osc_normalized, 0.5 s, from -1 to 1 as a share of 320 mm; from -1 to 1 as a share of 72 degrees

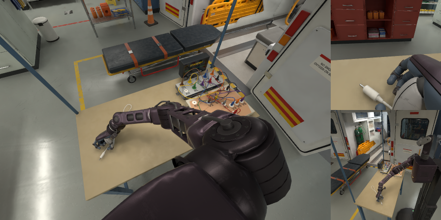R 457 60 873, -41 42 -81, 71 70 0, 20, tips 13 16 90, 14 62 91, 6 37 63, -8 34 56, -18 33 49. Base. Head -40 57. Camera 104 -47 1552, 41 -35 -84, -65 -76 0

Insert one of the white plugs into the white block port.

[-0.024, 0.049, -0.053, -0.012, -0.007, -0.051, 0.68, 0.004, 0.017, 0.000, 0.005, -0.015, 0.000, 0.000, 0.000, 0.000, 0.000, 0.000, 0.000, 0.003, -0.003, 0.003, 0.000, 0.000, 0.000, 0.000, 0.000]
